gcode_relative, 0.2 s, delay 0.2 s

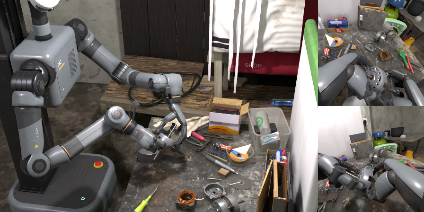R 526 -109 152, 53 43 -73, 64 -77 1, 22, tips 16 20 123, 26 73 125, 6 45 63, -14 43 57. L 548 -82 174, -46 -59 -66, -87 15 47, 67, tips 16 -6 124, 27 -89 125, 6 -89 124, -13 -40 64. Camera 815 -1452 1251, -18 81 -55, 98 19 -4

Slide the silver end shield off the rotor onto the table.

T1 G91 G1 X0.0 Y0.0 Z0.0 A0.0 B0.0 C0.0 S7.1
T2 G91 G1 X5.5 Y7.2 Z7.8 A0.0 B0.0 C0.0 S51.7
T2 M100 (thumb) 0.9 0.0 -0.3
T2 M100 (ring) 0.0 0.0 -1.6
